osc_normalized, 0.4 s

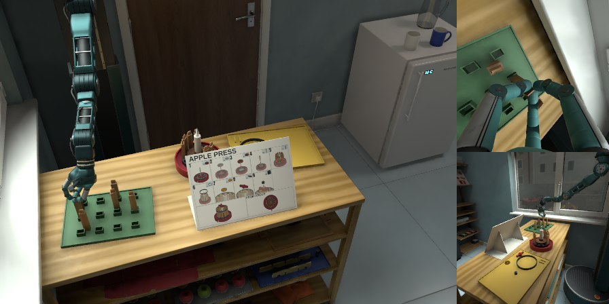R 633 -200 135, -10 -49 -87, -89 -34 29, 5, tips 0 -11 152, 8 5 151, -10 6 153. Base. Camera 1909 -59 1344, -71 26 -65, 35 94 -1

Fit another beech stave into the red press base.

[-0.039, 0.311, 0.403, 0.002, 0.008, 0.310, 1.00, 0.000, 0.000, 0.000, 0.000, 0.000, 0.000, 0.000, 0.000, 0.000, 0.000, 0.000, 0.000]
